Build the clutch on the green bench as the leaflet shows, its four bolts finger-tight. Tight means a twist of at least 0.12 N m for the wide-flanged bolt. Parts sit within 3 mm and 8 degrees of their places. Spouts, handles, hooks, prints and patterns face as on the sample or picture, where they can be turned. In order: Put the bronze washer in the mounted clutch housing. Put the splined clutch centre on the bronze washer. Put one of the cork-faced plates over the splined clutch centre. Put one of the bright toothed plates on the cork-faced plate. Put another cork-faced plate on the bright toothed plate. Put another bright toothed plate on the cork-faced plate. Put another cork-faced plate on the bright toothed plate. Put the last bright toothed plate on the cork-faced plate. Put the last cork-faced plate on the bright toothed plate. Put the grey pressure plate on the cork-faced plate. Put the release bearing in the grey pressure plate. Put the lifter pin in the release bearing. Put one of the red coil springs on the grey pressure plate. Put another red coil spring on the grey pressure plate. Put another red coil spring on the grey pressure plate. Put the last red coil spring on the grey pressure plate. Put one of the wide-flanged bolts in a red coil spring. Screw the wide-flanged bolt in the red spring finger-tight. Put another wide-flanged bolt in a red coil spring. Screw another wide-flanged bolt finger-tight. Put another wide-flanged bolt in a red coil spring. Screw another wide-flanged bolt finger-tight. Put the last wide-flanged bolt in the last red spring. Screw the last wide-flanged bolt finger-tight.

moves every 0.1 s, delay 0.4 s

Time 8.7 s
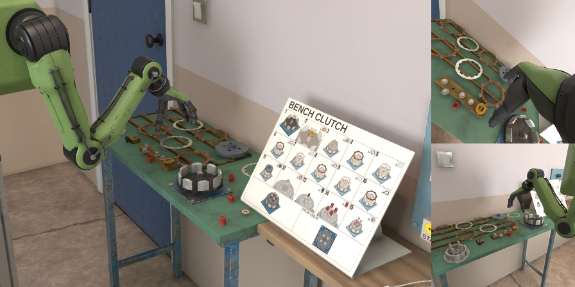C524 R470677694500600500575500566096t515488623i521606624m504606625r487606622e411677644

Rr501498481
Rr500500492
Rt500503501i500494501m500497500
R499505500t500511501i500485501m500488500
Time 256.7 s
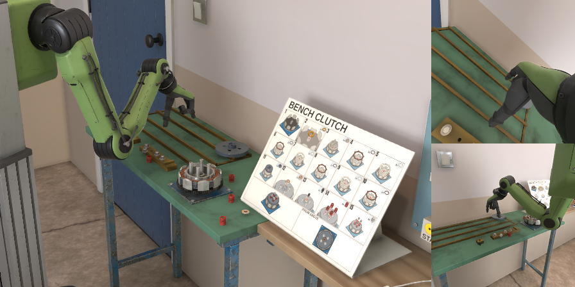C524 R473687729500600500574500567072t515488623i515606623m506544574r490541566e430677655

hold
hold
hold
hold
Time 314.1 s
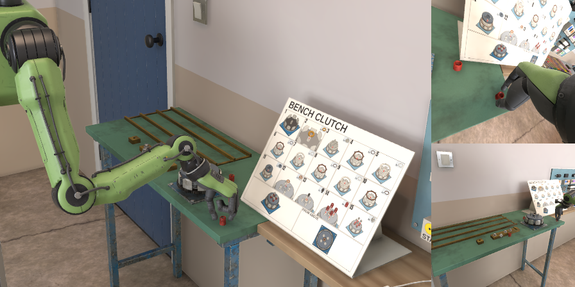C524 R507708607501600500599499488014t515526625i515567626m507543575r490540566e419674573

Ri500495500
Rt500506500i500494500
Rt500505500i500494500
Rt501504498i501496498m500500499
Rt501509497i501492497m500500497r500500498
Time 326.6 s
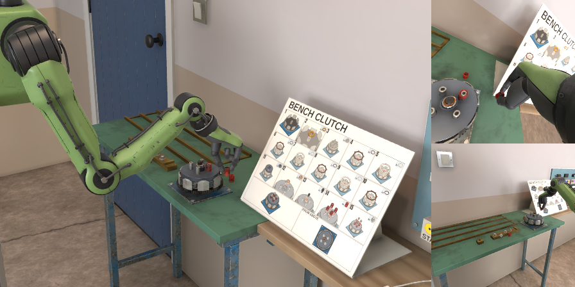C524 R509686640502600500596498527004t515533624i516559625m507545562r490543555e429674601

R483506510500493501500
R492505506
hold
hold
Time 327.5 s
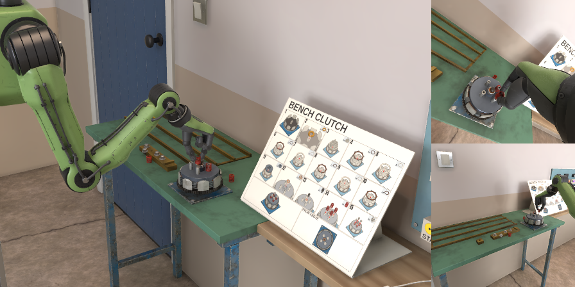C524 R490684651502600500586498550004t515533624i516559625m507545562r490543555e415677612

R500506501
R500506500
R500506500
R500505500
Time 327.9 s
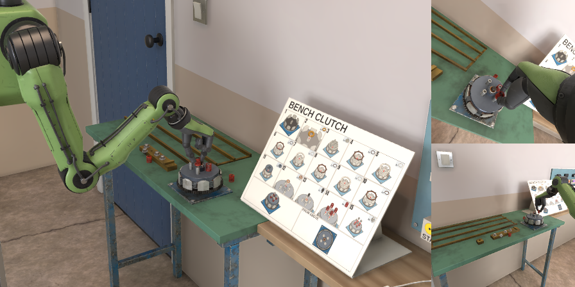C524 R490686651502600500586498551004t515533624i516559625m507545562r490543555e414678611

R500505500
R500506500
R500506500
R500504500t503511497
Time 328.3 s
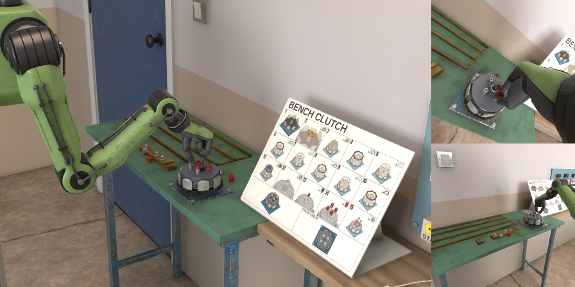C524 R490688651503600500586497551004t515533624i516559625m507545562r490543555e412678611

hold
hold
R500500500t502509498i501491498
Rt501504499i501496499
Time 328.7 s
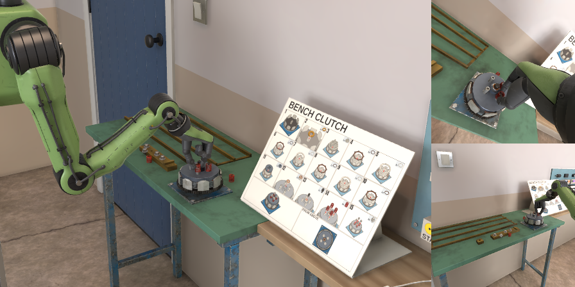C524 R490691651503600500586497551004t514533624i516559625m507545562r490543555e411678610

Rt500499500i500501500
Rt500498500i500502500
Rt500497500i500503500
hold
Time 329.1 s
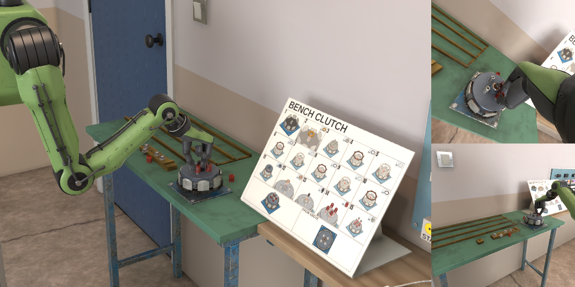C524 R490691651503600500586497551005t515533624i516560625m507545562r490543555e411678610

Rt500499500i500502500m500500502r500499502
Rt500499500i499502500m500499505r500499505
Rm500499508r500499506
Rm500500505r500499505
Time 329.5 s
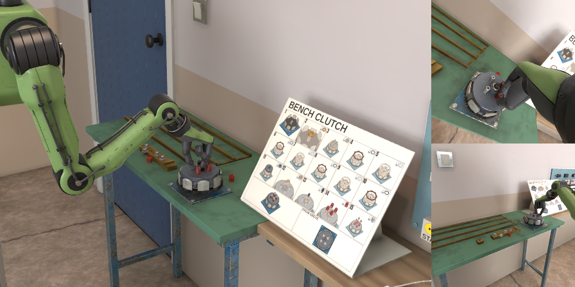C524 R490691651503600500586497551009t515530624i516562625m507545562r490543555e411678610

Rm500500503r500499505
Rm500500502r500499504
hold
Rt500497501i500502500m499500502
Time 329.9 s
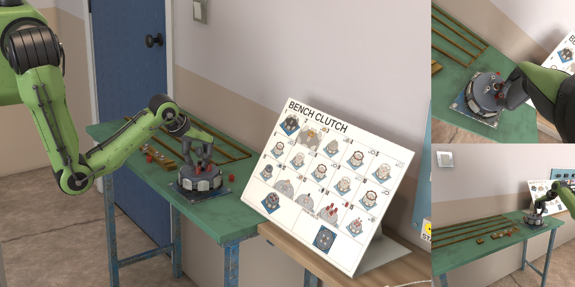C524 R490691651503600500586497551011t515529624i515565626m507543569r490542561e411678610

R500495500m499500502r500500501
R501490500t500498500i500502500m500500502
R508484503500501500500m500500502
R519481506500502501500
R534486511500503501500
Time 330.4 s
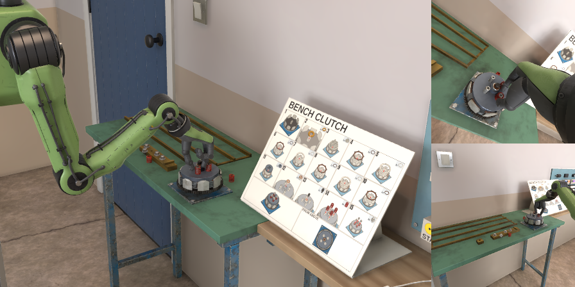C524 R490691651503600500586497551012t515528624i515566626m507543571r490540565e411678610

R545494515500504501500
R547499515500504500500
R541500513501503500500
R530500509501502500500
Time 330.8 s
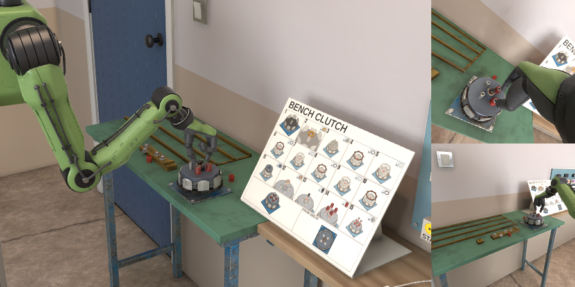C524 R493685652503600500587498550014t515526624i515567626m506543574r490540566e417677612

R519499506500502500500
R510500502
hold
R500500500
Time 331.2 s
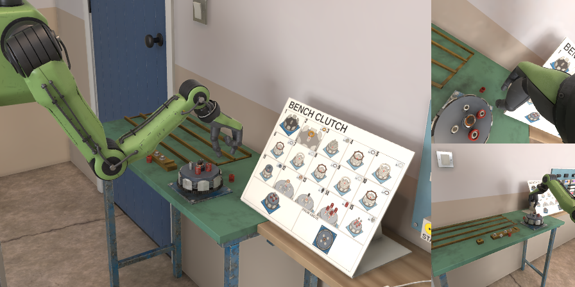C524 R512684658501600500589499546015t515526624i515568626m506543574r490540566e433670617

hold
hold
hold
B500500503
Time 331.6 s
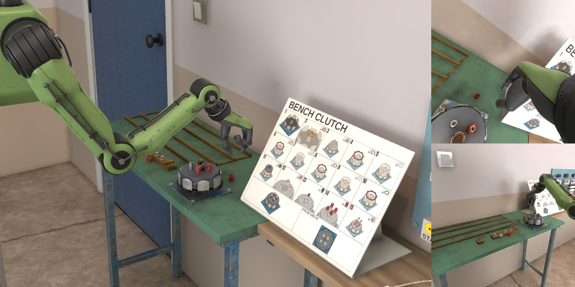C524 R517684659501600500590499544015t515526624i515568626m506543574r490540566e437668618

B500500513
B500500526
B500500530
R500500501 B500500520
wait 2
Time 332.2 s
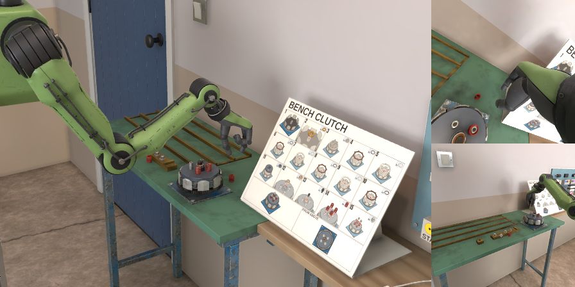C524 R516684661501600501589499545015t515526624i515568626m506543574r490540566e437668619

hold
R500500500
hold
hold
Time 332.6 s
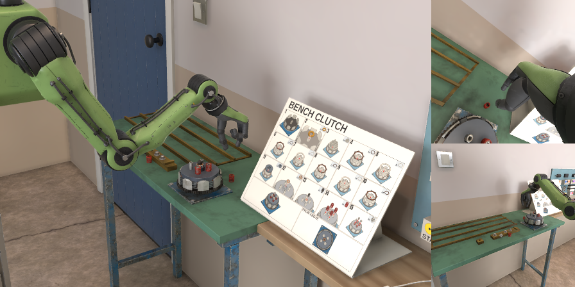C524 R514684671501600501586499551015t515526624i515568626m506543574r490540566e438668623

R500505500
R500511500
R500521500
R500530500
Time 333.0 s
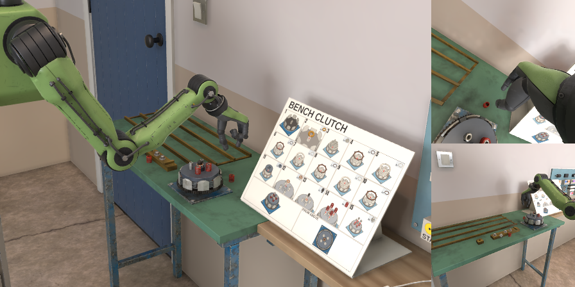C524 R514684670501600501586499550015t515526624i515568626m506543574r490540566e438668623

R500537500
R500538500
R500533499
R500524499
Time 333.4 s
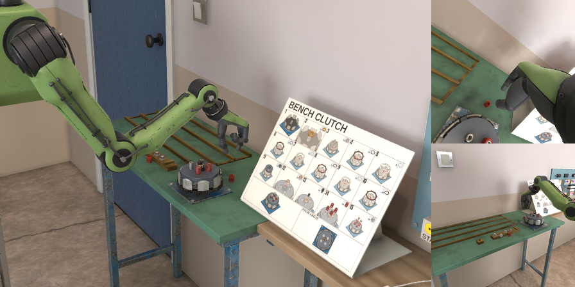C524 R515688670501600501586499550015t515526624i515568626m506543574r490540566e436669622

R500516500
R500510500
R500505500
hold
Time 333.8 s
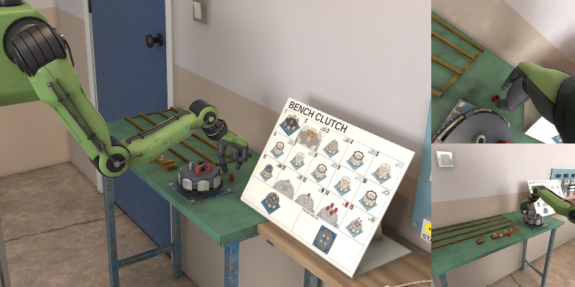C524 R515703670501600500586499550015t515526624i515568626m506543574r490540566e433671620

hold
hold
Rt500508500i500494500
Rt500510500
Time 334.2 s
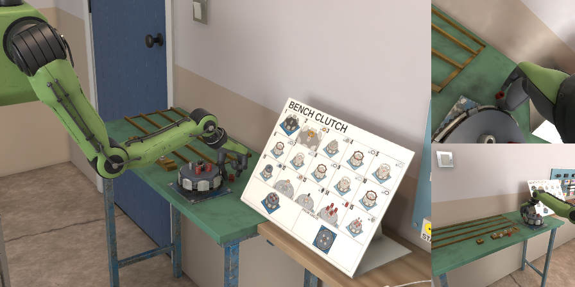C524 R515708670501600500586499550015t515526624i515568626m506543574r490540566e432672619

Rt500505500i500494500
Rt500504500i501494500
Rt501502499i501495499
Rt501508497i501492497m500500498r500500498
Rt501512496i501489496m500500497r500500497
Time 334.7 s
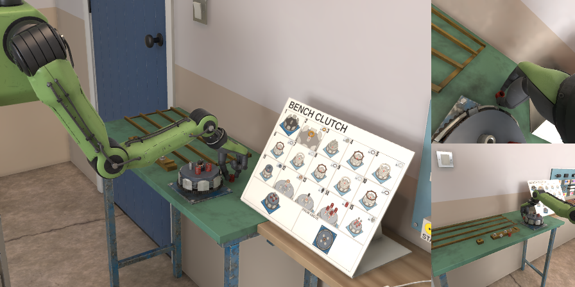C524 R515708670501600500586499550005t515533624i515563626m506543574r490540566e432672619

Ri501490496m500500497r500500497
Rm500500497r500500497
Ri502490497m500500497r500500497
Rm500500497r500500497
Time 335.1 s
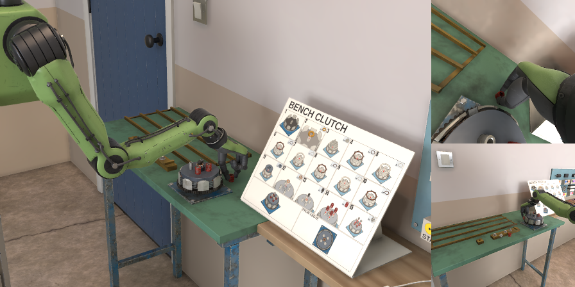C524 R515708670501600500586499550004t515533624i516560625m506544573r490540565e432672619

hold
Rm500500497r500501497
R500498500
R500495500t502511497m500500497r500501497
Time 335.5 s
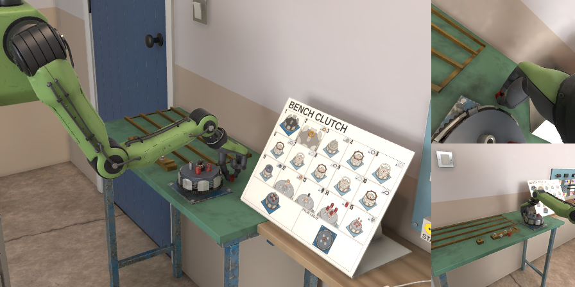C524 R515708670501600500586499550003t515534624i516560625m506544569r490540561e432672619

R500490500
R500486500m500501497r500501499
R500479500
R500469500
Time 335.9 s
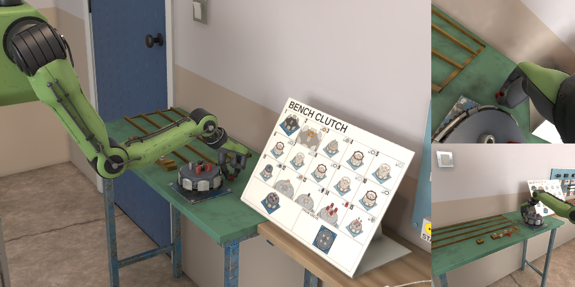C524 R515708670501600500586499550003t515534624i516560625m506544566r490541558e432672619

R496461499
R489456496500499500500
R479460492500498500500
R467471487499497500500
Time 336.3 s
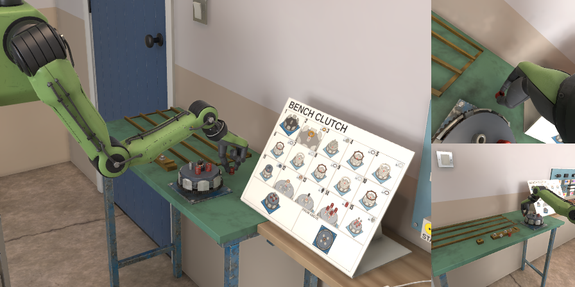C524 R515701670501600500586499550004t515534624i516560626m506545563r490542556e433671620

R458484484499497500500
R454494483500496500500
R456501484499496501500
R462505486499497501500
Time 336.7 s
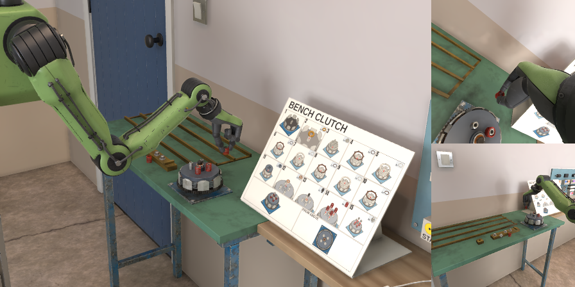C524 R508684667502600500586498552004t515534624i516560626m506545563r490542556e434670621

R473508490500498501500
R485510495
R494508498
hold
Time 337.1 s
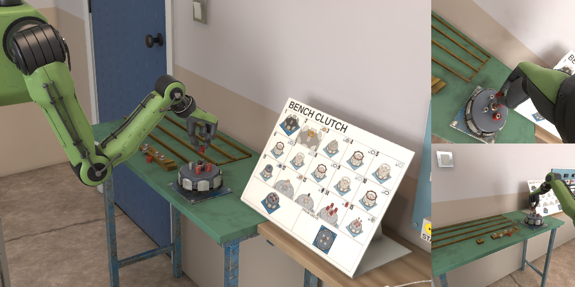C524 R490681660502600500583498556004t515534624i516560626m506545563r490542556e421676617

hold
hold
R500501500500499500500
R500503501
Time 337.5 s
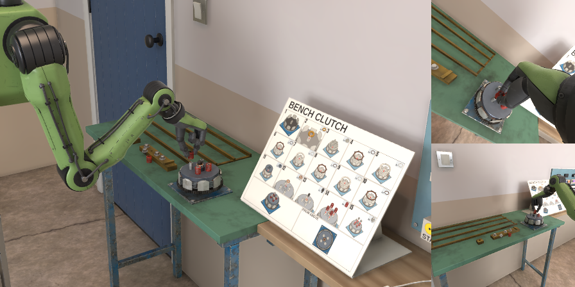C524 R484684658502600500582498557004t515534624i516560626m506545563r490542556e413678614

R500505501500499500500
R501505501
R500505500
R500506500500499500500
R500506500
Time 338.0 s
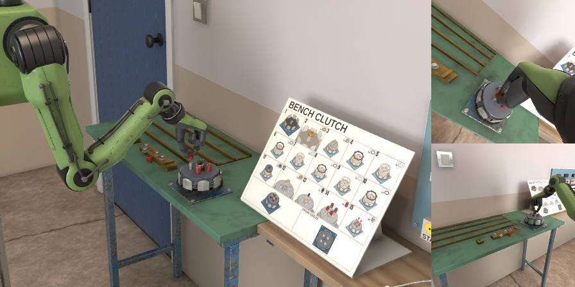C524 R485685658502600500582499558004t515534624i516560626m506545563r490542556e413678614

R500506500500500500500
R500506500
R500506500
R500506500
